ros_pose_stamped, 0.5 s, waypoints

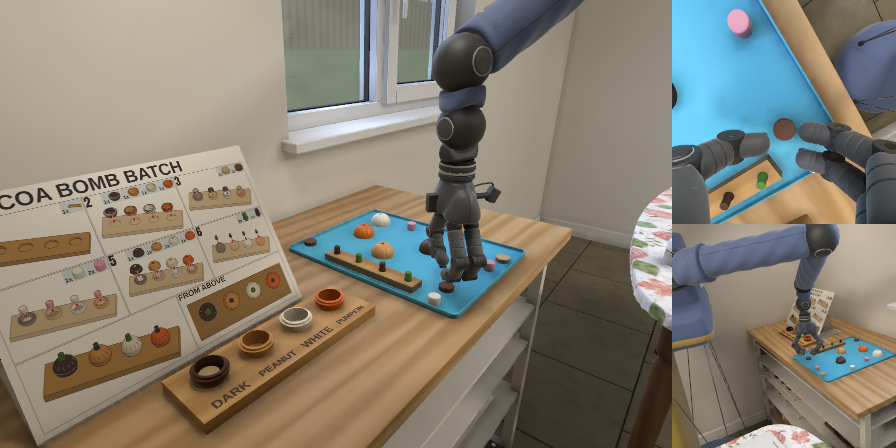R 613 -115 43, 0 -1 -100, -91 42 0, 26, tips 0 -25 159, 15 23 161, -15 23 160. Base. Camera 173 450 415, 76 -54 -37, -58 -81 -1
pose: {position: {x: 0.6133, y: -0.1154, z: 0.0429}, orientation: {x: 0.538, y: -0.843, z: 0.003, w: 0.004}}
gripper: {position: 0.0263}
thumb: {thumb_x: 0.0000, thumb_y: -0.0255, thumb_z: 0.1589}
index: {index_x: 0.0152, index_y: 0.0233, index_z: 0.1606}
middle: {middle_x: -0.0152, middle_y: 0.0233, middle_z: 0.1603}
base: {forward: 0.0000, left: 0.0000, turn_left: 0.000}

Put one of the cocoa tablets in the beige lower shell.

pose: {position: {x: 0.6137, y: -0.1152, z: 0.0151}, orientation: {x: 0.538, y: -0.843, z: 0.003, w: 0.003}}
gripper: {position: 0.0266}
thumb: {thumb_x: 0.0000, thumb_y: -0.0254, thumb_z: 0.1589}
index: {index_x: 0.0152, index_y: 0.0234, index_z: 0.1605}
middle: {middle_x: -0.0152, middle_y: 0.0234, middle_z: 0.1602}
base: {forward: 0.0001, left: 0.0001, turn_left: 0.000}
